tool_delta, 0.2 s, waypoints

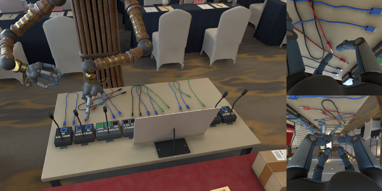R -540 742 1172, 86 49 17, 20 -62 76, 38, tips 0 -28 179, 29 0 179, 0 29 179, -29 0 179. L -316 911 1125, 0 100 0, 99 0 -15, 24, tips 0 22 163, 146 0 158, 0 -22 163, -146 0 158. Base. Camera 965, 0 60 80, 100 0 0

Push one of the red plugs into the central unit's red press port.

R500500500i500500500m500500499r500500500 L500492516500500514501t500500500i500500500m500500500r500500500 B500500500
